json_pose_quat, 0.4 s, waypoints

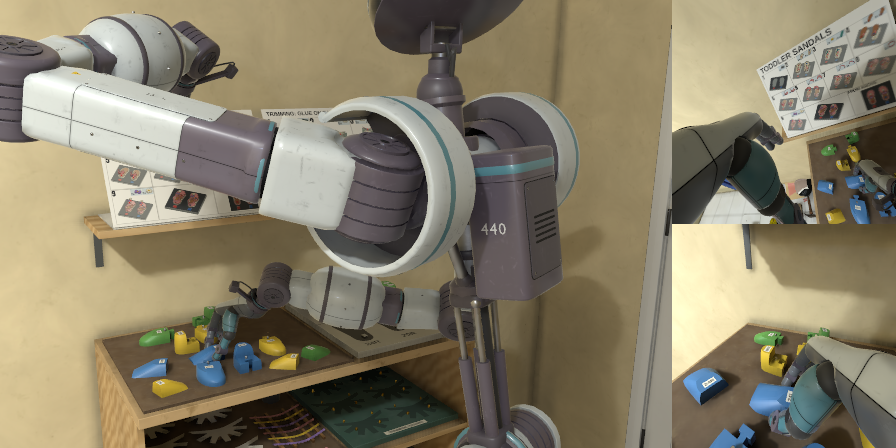R 715 -80 29, 18 42 -89, 94 -35 2, 25, tips 23 24 153, 23 85 155, 9 54 91. L 648 67 519, 0 0 -100, -100 0 0, 119, tips 22 14 152, 30 -130 154, 6 -130 154. Camera -485 877 688, 63 -75 -22, -77 -64 0
{"right": {"position": [0.715, -0.080, 0.029], "rotation": [0.125, -0.798, -0.555, -0.201], "gripper": 0.025, "thumb": [0.023, 0.024, 0.153], "index": [0.023, 0.085, 0.155], "middle": [0.009, 0.054, 0.091]}, "left": {"position": [0.648, 0.067, 0.519], "rotation": [0.000, 0.707, -0.707, 0.000], "gripper": 0.119, "thumb": [0.022, 0.014, 0.152], "index": [0.030, -0.130, 0.154], "middle": [0.006, -0.130, 0.154]}}

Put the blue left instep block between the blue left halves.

{"right": {"position": [0.714, -0.087, 0.082], "rotation": [0.127, -0.798, -0.554, -0.203], "gripper": 0.010, "thumb": [0.022, 0.038, 0.151], "index": [0.024, 0.073, 0.152], "middle": [0.009, 0.054, 0.084]}, "left": {"position": [0.648, 0.067, 0.520]}}
